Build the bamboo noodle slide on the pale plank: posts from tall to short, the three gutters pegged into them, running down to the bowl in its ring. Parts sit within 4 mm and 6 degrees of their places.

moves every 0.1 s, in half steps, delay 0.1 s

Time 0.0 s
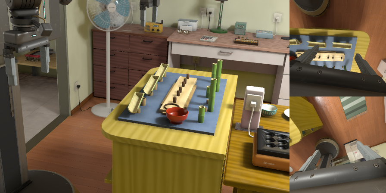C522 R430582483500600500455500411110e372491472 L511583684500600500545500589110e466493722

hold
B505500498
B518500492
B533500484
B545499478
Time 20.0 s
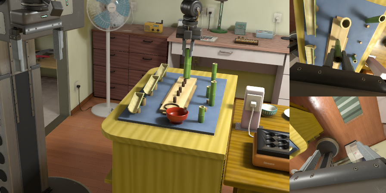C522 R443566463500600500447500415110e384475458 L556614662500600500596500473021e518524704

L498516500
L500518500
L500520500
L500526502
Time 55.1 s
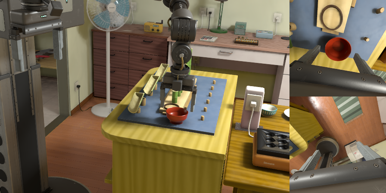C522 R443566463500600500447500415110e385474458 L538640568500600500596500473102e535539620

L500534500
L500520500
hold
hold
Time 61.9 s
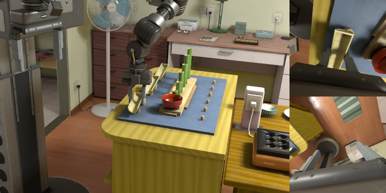C522 R443566463500600500447500415110e385474458 L500645592501599490599498484040e536549641

L511450505
L523442512502502502500
L547452525504504502500
L570468537506506499500
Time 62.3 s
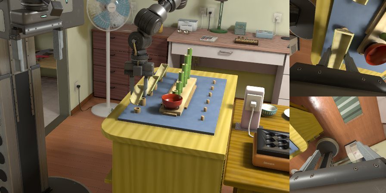C522 R443566463500600500447500415110e385474458 L503635593500600490599498483040e538541643

L583476544506506499500
L585478544506506499500
L585478544506506499500e495464553
L585478542506506499500
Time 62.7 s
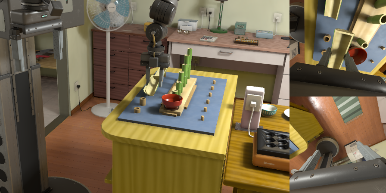C522 R443566463500600500447500415110e385474458 L519629602500600494598499478040e538534657

L583478542506506499500
L576480541506506499500
L557494530506504497500
L534508519504502498500
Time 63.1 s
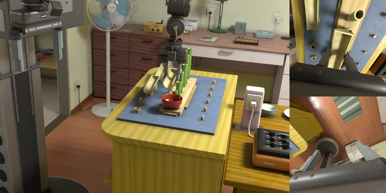C522 R443566463500600500447500415110e385474458 L539624612499600499596500474040e536528667

L515508507
hold
L500500500
hold
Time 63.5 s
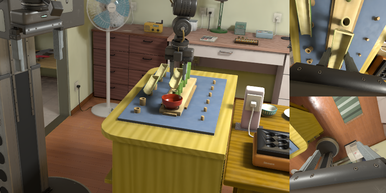C522 R443566463500600500447500415110e385474458 L542625613500600500596500473040e536528667

L500502500
L500508500500500502500
L500514500502502502500
L498520500502502502500
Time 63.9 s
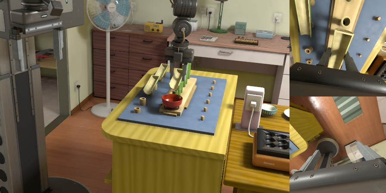C522 R443566463500600500447500415110e385474458 L542627613499600501596501473040e537529666

L498524502
L500528504
L499530506502500502500
L498524502
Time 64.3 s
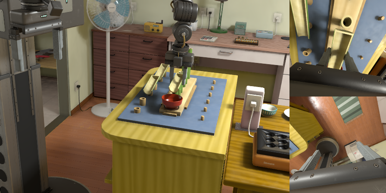C522 R443566463500600500447500415110e385474458 L542631614499600501596501472040e537532665

L498520504
hold
hold
L498506502
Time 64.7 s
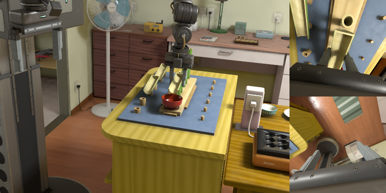C522 R443566463500600500447500415110e385474458 L542632613499600502596502472040e537532665

L498502500500500500512
L500500500
hold
hold
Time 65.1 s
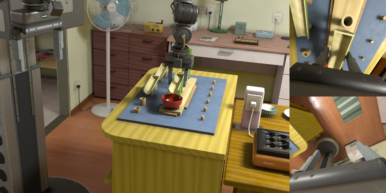C522 R443566463500600500447500415110e385474458 L542632613499600502596502472052e537532665

L498496500
L498482500
L500464500e500472504
L498440502
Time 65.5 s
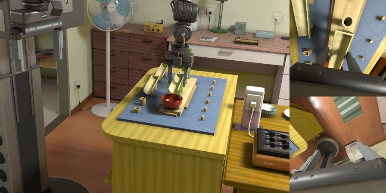C522 R443566463500600500447500415110e385474458 L541629613499600501596502472052e537532665

L491426511500500500507
L469444533
L450478559
L443506570
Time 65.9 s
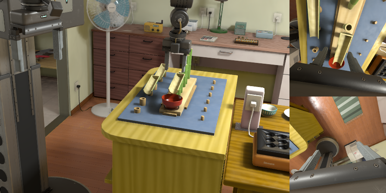C522 R443566463500600500447500415110e385474458 L537617618499600501596501472059e535524671

L441522572498500500500
L441530570e470516565
L440534568500500500500
L448544559
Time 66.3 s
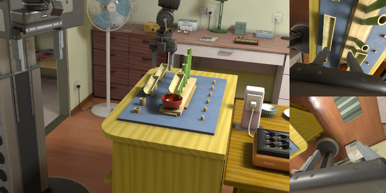C522 R443566464500600500447500415110e385474458 L524622634499600500596501472059e530527686

L459552548
L475550531500500500500
L489542513
L498524502
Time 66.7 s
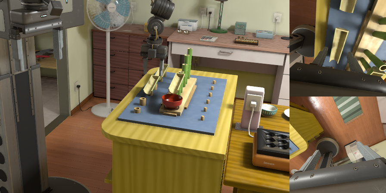C522 R443566464500600500447500415110e385474458 L517632643500600500596500472059e525533695

hold
hold
hold
L500518500
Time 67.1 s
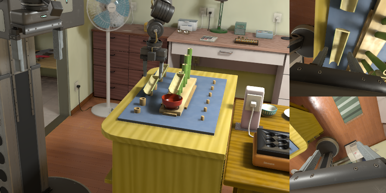C522 R443566463500600500447500415110e385474458 L517634643500600500596501472059e525534695

L500538498500498498500
L500546498
L500542500
L500526500
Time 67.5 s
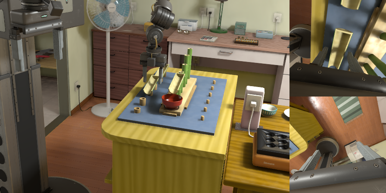C522 R443566463500600500447500415110e385474458 L517642642500600500596500473059e525538693

L500508500498500500500
hold
L498500500500500500460
L500500500500500500460
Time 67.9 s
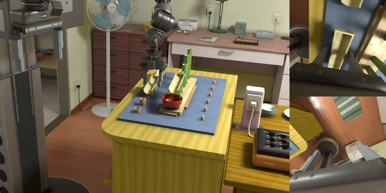C522 R443566463500600500447500415110e385474458 L517644643500600500596500473059e525540693

L500500500500500500460
hold
L500498500500500500460
L500498500500500500490
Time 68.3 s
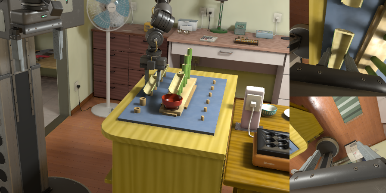C522 R443566463500600500447500415110e385474458 L517644643500600500596500473040e525540693

L500496500500500500490
L500478500500500500490
L500456500e499472508
L500438500e497464512
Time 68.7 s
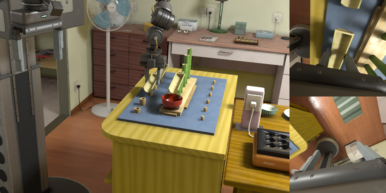C522 R443566463500600500447500415110e385474458 L517641643500600500596500473040e525539693

L506426499e495460513
L526426499
L552432499
L576444500
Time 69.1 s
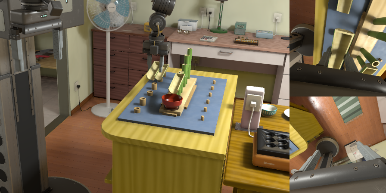C522 R443566463500600500447500415110e385474458 L522624642500600500596500473040e523529697

L593454501
L602458500
L600464498
L576482498
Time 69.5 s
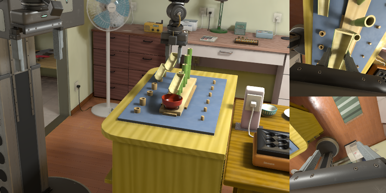C522 R443566463500600500447500415110e385474458 L541615642499600500596500473040e524525697

L548500499e510490483
L522504502
hold
L500500500
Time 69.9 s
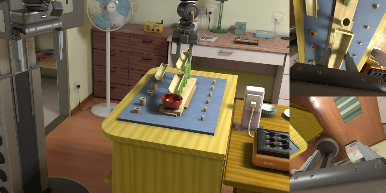C522 R443566463500600500447500415110e385474458 L550614642500600500596500473040e526523693

hold
L500502500
L500508500
L498514500
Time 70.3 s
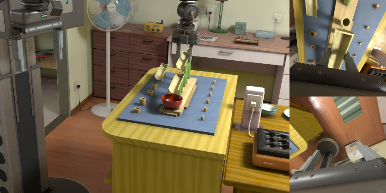C522 R443566463500600500447500415110e385474458 L550615642500600500596500473040e526523693

L498520500
L500524502500500502500
L500528502
L499530506502500502500
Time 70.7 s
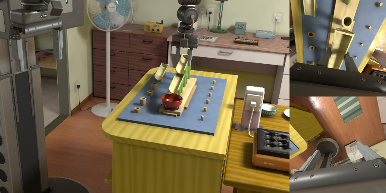C522 R443566463500600500447500415110e385474458 L550619642499600500596501473040e527525692

L499524508
hold
hold
L500508502
L500502500500500500512
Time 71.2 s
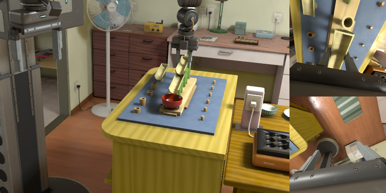C522 R443566463500600500447500415110e385474458 L550621642499600501596501473040e527526691

L500500500
hold
hold
L498496498
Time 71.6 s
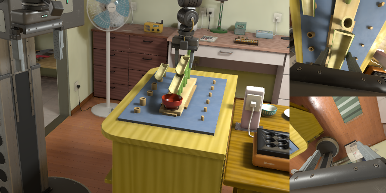C522 R443566463500600500447500415110e385474458 L550621642499600501596501473052e527526691

L498480498
L498460500
L495436507
L483424514e484458520
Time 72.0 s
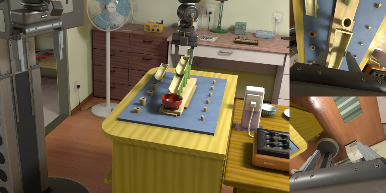C522 R443566463500600500447500415110e385474458 L550613643499600500596501473052e525523694

L457460528e474472539
L434504547
L436538563
L447550572
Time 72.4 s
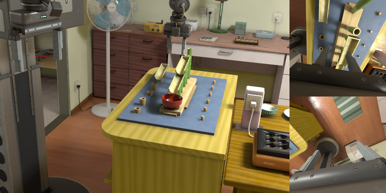C522 R443566463500600500447500415110e385474458 L539609650500600501596500473052e520520701

L462554578
L472554581500500500507
L482552584
L488550586
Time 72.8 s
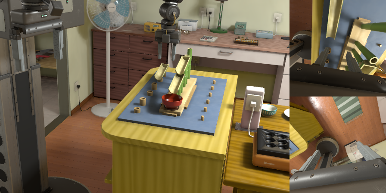C522 R443566463500600500447500415110e385474458 L532621667499600500596501473052e509528715

L492550585
L492550583
L495538567
L496526545
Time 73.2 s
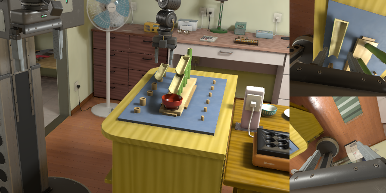C522 R443566463500600500447500415110e385474458 L530632685499600500596501473059e497532724

L498512520
hold
hold
L500500500
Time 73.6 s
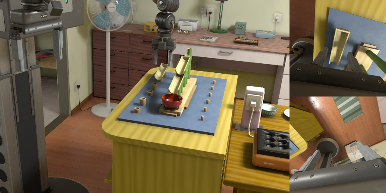C522 R443566463500600500447500415110e385474458 L530634689500600500596501473059e494532726

L500502500
L500520500
L500538500
L502544500
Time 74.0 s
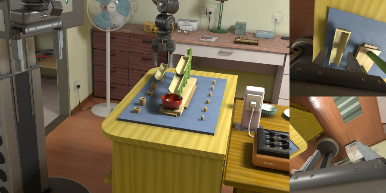C522 R443566463500600500447500415110e385474458 L530638689500600500596501473059e496532724

L500540500
L500526500
L500508500498500498500
hold
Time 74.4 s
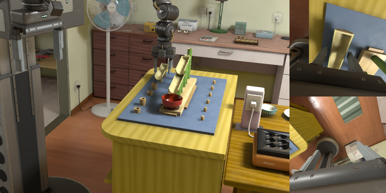C522 R443566463500600500447500415110e385474458 L530644689500600500596501473059e499533722

L498498500500500500460
L500500498500500500460
L500500498500500500460
L500500500500500500460
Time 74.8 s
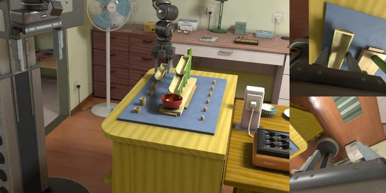C522 R443566463500600500447500415110e385474458 L530644689500600500596500473041e499533722

L500498502500500500460
hold
L500496500
L500482498
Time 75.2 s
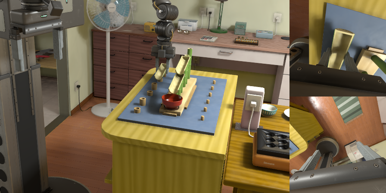C522 R443566463500600500447500415110e385474458 L530644689500600500596500473040e499533722

L500464498
L506444495
L515432490
L530426481
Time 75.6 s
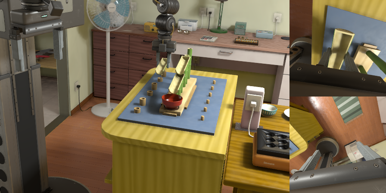C522 R443566463500600500447500415110e385474458 L531633688500600500596500473040e495532725

L547426469
L559428462
L559430462
L549438467
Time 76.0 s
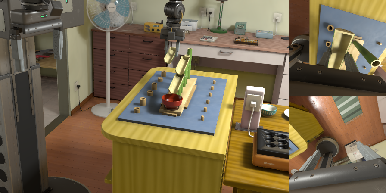C522 R443566463500600500447500415110e385474458 L543617681500600500596500473040e502530721

L538450474
L534458479
Re500500500 L538456476e533474471
L543450472e535460464
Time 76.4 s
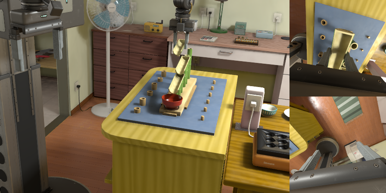C522 R443566464500600500447500415110e385474458 L551607676500600500596500473040e508526715

L545454471e533456465
L530488481
L517514490
L508516497
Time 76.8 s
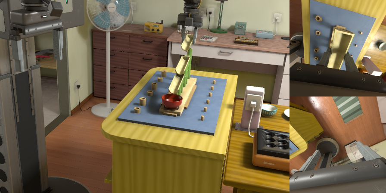C522 R443566463500600500447500415110e385474458 L558602671500600500596500473040e513520710

hold
hold
hold
hold
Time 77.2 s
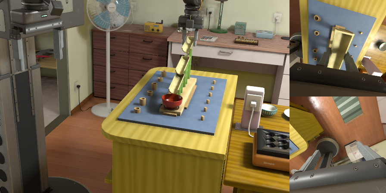C522 R443566464500600500447500415110e385474458 L558604671500600500596500473040e514520709

hold
L500500498
hold
hold
